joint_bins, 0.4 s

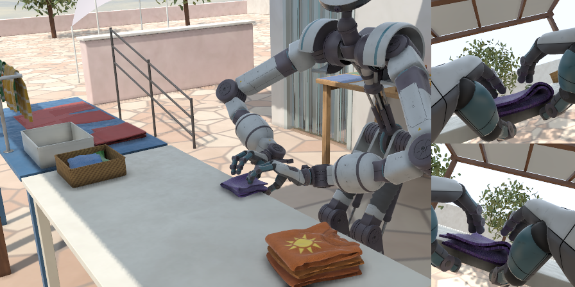R joints 78 47 -108 119 -62 -71 129, 614 -35 20, 76 40 -51, 56 0 83, 71, tips 21 12 153, 30 104 155, 6 104 154. L joints 68 49 -97 119 -65 -66 125, 606 42 13, 76 -39 -52, -56 1 -83, 64, tips 21 -16 154, 30 -100 155, 6 -101 154. Torso joints 450. Base. Camera 1618 1519 747, -47 -83 -30, -86 51 -5

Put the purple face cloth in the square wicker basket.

131 130 130 133 131 130 124 153 128 128 128 128 128 128 128 128 128 133 130 129 135 134 128 123 137 128 128 128 128 128 128 128 128 128 129 128 128 128
